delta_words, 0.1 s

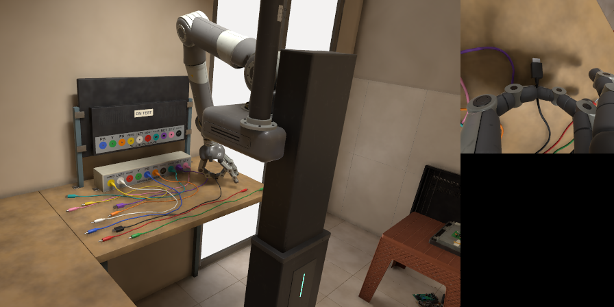R -14 640 1499, 18 97 19, 98 -17 -7, 0, tips 0 -11 159, 30 94 176, 0 7 162, -30 95 176. Base. Camera 675, 3 33 94, 100 -8 0

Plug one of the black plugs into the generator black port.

R right 21 down 13 away 6 tipnear 1 cw 8t500510494i500501500m500485490r500500500 B500500500
